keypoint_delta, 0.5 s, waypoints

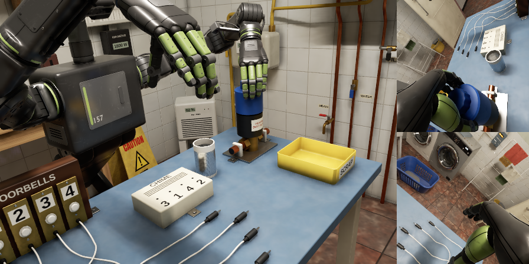R -38 108 466, 0 100 0, 80 0 -60, 96, tips 15 -12 123, 21 106 124, 4 106 125, -13 107 122, -28 104 102. L 119 238 875, -1 100 1, 10 -1 100, 72, tips 16 -5 125, 21 -91 125, 4 -92 125, -13 -86 122, -27 -84 111. Base. Camera 430, -3 38 93, 100 9 0

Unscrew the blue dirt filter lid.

R500500500 L500500498432500457571500544t501472498i499519499m501510499r500503500l499497499 B500500500
